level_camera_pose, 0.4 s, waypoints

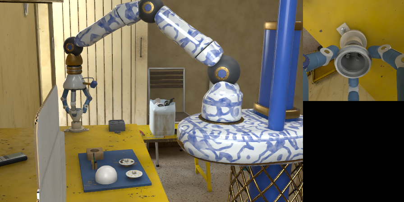R -293 352 1329, 0 100 0, -83 0 -56, 50, tips 0 -34 147, 28 17 146, -29 17 146. Base. Camera 433, 0 23 97, 100 -1 0
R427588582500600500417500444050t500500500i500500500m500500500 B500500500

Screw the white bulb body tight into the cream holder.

R427587582500600500404500527036t500513496i486492495m513493495
